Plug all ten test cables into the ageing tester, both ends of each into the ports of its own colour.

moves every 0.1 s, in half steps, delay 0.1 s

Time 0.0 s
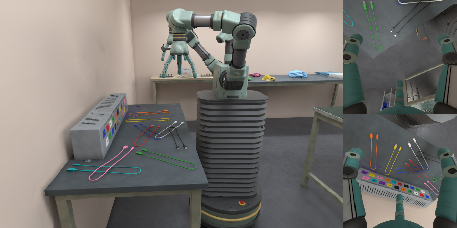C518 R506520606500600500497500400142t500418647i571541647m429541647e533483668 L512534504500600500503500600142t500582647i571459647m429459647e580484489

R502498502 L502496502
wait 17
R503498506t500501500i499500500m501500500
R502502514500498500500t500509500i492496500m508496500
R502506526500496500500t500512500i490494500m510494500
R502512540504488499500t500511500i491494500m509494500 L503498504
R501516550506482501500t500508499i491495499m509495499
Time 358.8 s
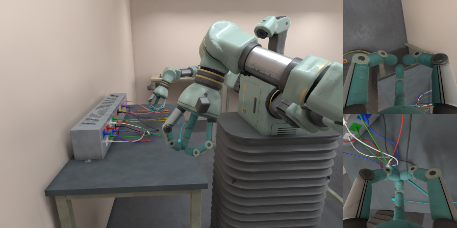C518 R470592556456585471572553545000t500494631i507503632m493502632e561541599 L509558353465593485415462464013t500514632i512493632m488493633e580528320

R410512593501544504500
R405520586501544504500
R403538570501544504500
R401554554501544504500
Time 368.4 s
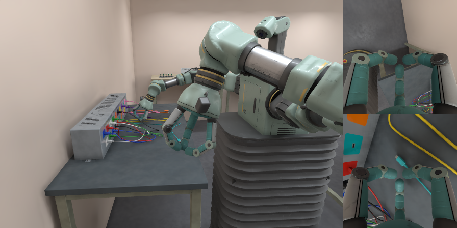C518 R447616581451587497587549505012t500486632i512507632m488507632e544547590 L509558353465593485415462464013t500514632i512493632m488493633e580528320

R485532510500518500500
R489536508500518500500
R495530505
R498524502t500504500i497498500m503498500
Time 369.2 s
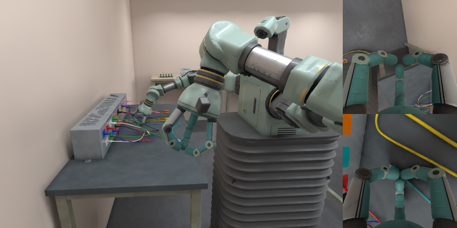C518 R444624582451587502587549495005t500490632i509505632m490505632e540551587 L509558353465593485415462464013t500514632i512493632m488493633e580528320

Rt500504500i500501500m500501500
Rt500505500
Rt500506495i490495492m510495492
Rt500512490i481489483m519489483
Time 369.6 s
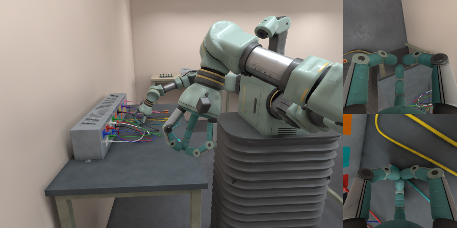C518 R444624582450587503587550495003t500493632i509505633m491505633e540551587 L509558353465593486415462464013t500514632i512493632m488493633e580528320

Rt500516485i475486475m524486475
Ri477488477m523488477
R504502499
R504498499t500516487
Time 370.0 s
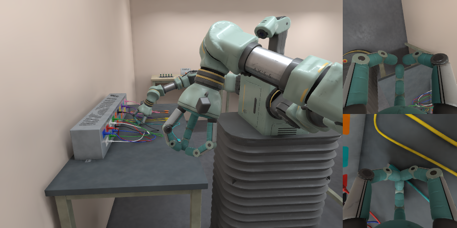C518 R444624582451587503587549495000t500494631i507503631m493503631e540551587 L509558353465593486415462464013t500514632i512493632m488493633e580528320

R504496499
R504494499i477488477m523488477
Re498492498
R502492502t500516486
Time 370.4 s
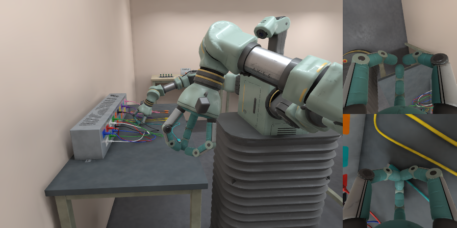C518 R445624582451587503587549495000t500495631i507503632m493503631e541550587 L509558353465593485415462464013t500514632i512493632m488493633e580528320

R502490500
R500486500i476488476
R502480500
R502474500
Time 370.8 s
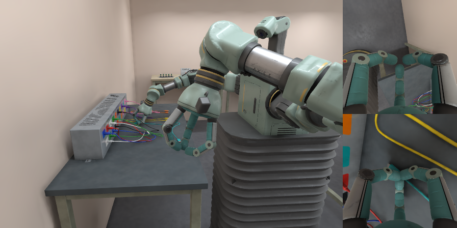C518 R445623582451587503587549495000t500495631i507503632m493503632e541549587 L509558353465593485415462464013t500514632i512493632m488493633e580528320

R502466500
R502462500
R502466500
R504474499
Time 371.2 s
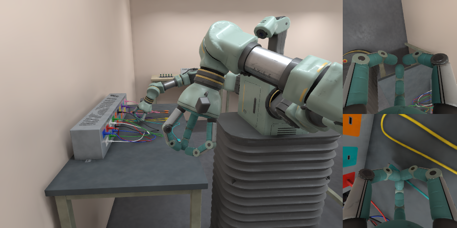C518 R445618582451587503587549495000t500495631i507503632m493503632e541547588 L509558353465593485415462464013t500514632i512493632m488493633e580528320

hold
hold
R502496500
hold
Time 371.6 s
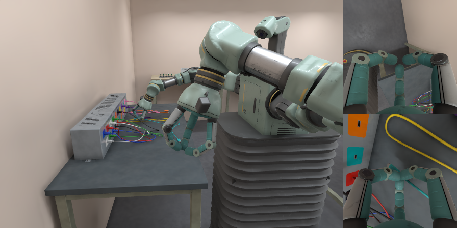C518 R445615582451587503587549495000t500495631i507503632m493503632e542546588 L509558353465593485415462464013t500514632i512493632m488493633e580528320

hold
R502474498500498502500
R502448498501496504500
R500412498501494506500
R493396495501494506500
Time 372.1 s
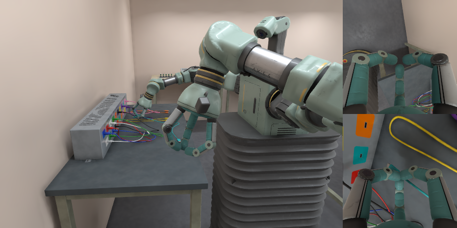C518 R444611582450586502586550496000t500495631i507503632m493503632e543545589 L509558353465593485415462464013t500514632i512493632m488493633e580528320

R473410482501494506500
R453446468499492506500
R447508469499492506500
R453560478499492506500
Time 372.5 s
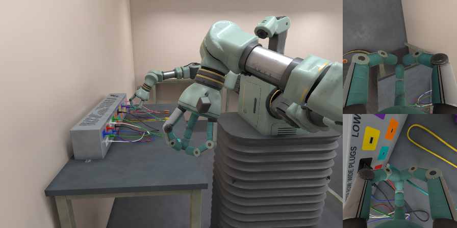C518 R438598578446584499584554500000t500495631i507503632m493503632e539540586 L509558353465593485415462464013t500514632i512493632m488493633e580528320

R460584489501496506500
R463576497
R465548499
R469524498
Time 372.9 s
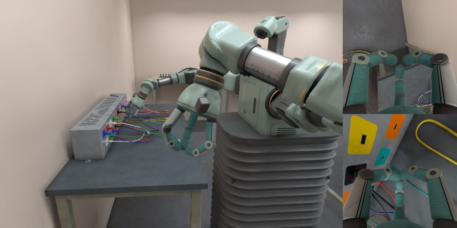C518 R432610577445583499583555502000t500495631i507503632m493503632e535546582 L509558353465593485415462464013t500514632i512493632m488493633e580528320

R479506497
hold
hold
hold
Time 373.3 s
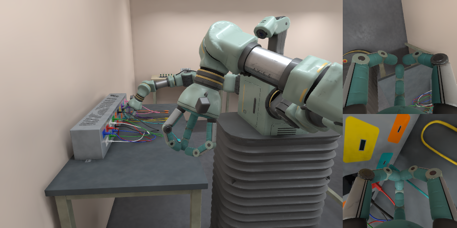C518 R428612577444583499583556502000t500495631i507503632m493503632e530549578 L509558353465593485415462464013t500514632i512493632m488493633e580528320

R498498500
R494498499
R492498497
R492498497
R494500497
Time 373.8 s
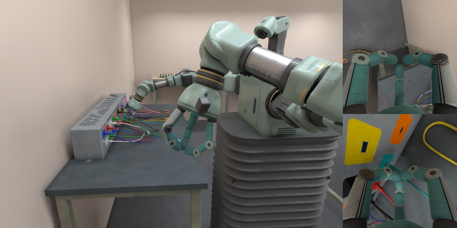C518 R426613577444583499583556502000t500495631i507503632m493503632e529550577 L509558353465593485415462464013t500514632i512493632m488493633e580528320

R495504495
R497504494
R497504494
R497502494
